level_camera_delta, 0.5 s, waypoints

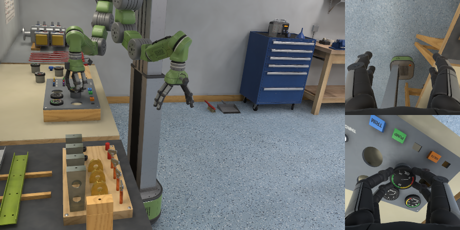R -426 537 1579, 0 100 0, 71 0 -70, 36, tips 20 -25 145, 18 27 145, -18 29 146, -18 -28 146. L 49 479 1312, 0 100 0, -92 0 -40, 126, tips 18 74 147, 18 -74 147, -18 -74 147, -18 74 147. Base. Camera 647, 3 37 93, 100 -9 0

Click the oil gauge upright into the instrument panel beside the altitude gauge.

R500528501500500500485t499528488i502458479m502457479r502543479 L500500500500500500500 B500500500
